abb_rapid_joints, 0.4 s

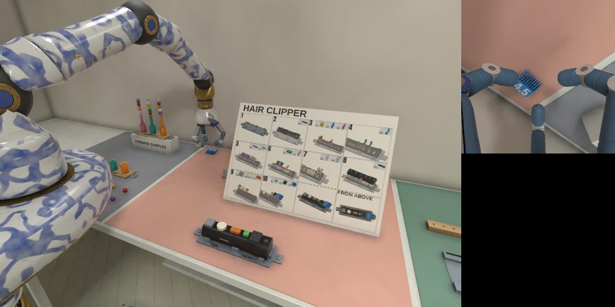R joints 9 65 8 65 -9 51 -107, 650 -52 59, 0 0 -100, -29 96 0, 51, tips 0 -33 134, 29 17 134, -29 17 134. Torso joints 580. Base. Camera -145 -545 467, 81 40 -44, 43 -90 -2
MoveAbsJ [8.9,65.1,7.7,64.7,-9.3,51.0,-106.7], vmax, fine, tool0;
g_MoveTo 50.7;
Set_thumb [0.0,-33.5,134.4];
Set_index [28.9,16.5,134.1];
Set_middle [-28.9,16.7,134.4];
Set_torso [579.7];
Set_base [0.0,0.0,0.0];

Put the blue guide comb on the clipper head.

MoveAbsJ [8.1,74.4,10.6,49.0,-12.1,57.2,-117.9], vmax, fine, tool0;
g_MoveTo 51.4;
Set_thumb [0.0,-33.1,134.3];
Set_index [28.6,16.2,134.2];
Set_middle [-28.5,16.4,134.1];
